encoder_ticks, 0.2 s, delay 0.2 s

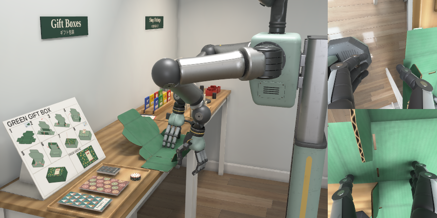R joints 84 26 -109 101 -66 -16 75, 499 -99 798, 13 2 -99, 3 100 3, 126, tips 0 -78 144, 23 74 146, 0 74 147, -23 74 147. L joints 87 36 -124 133 -64 -36 -12, 348 167 794, 20 0 -98, 95 -24 19, 65, tips 0 42 145, 23 -41 147, 0 -41 146, -23 -41 147. Torso joints 735. Base. Camera -15 1545 1408, 32 -91 -25, -94 -33 2
3005,2345,810,3197,1292,1866,2901,126,0,-78,144,23,74,146,0,74,147,-23,74,147,3041,2453,639,3558,1317,1635,1913,65,0,42,145,23,-41,147,0,-41,146,-23,-41,147,735,0,0,2048

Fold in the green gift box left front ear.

2997,2338,802,3190,1296,1854,2902,118,0,-72,146,23,74,147,0,74,147,-23,73,147,3071,2414,692,3493,1295,1725,1981,60,0,37,145,23,-38,147,0,-38,146,-23,-38,147,733,0,0,2048
